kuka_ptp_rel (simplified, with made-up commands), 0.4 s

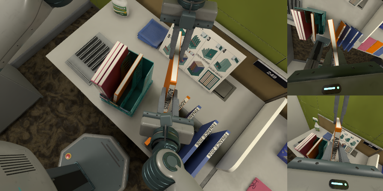R joints 106 47 -101 138 -134 53 71, 580 -61 558, 63 53 -57, 64 -77 0, 24. L joints 105 12 -89 59 -59 100 -88, 666 11 599, -26 -22 -94, 64 -77 0, 18. Torso joints 905. Camera 413 -141 1139, 17 21 -96, 77 -63 0

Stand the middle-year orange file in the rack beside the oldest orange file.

R: PTP_REL {A1 5.85, A2 4.19, A3 -0.07, A4 4.15, A5 7.59, A6 1.13, A7 -1.63}
L: PTP_REL {A1 0.82, A2 1.86, A3 -0.01, A4 3.57, A5 -0.55, A6 -0.02, A7 0.03}
L: GRIP(0.0)
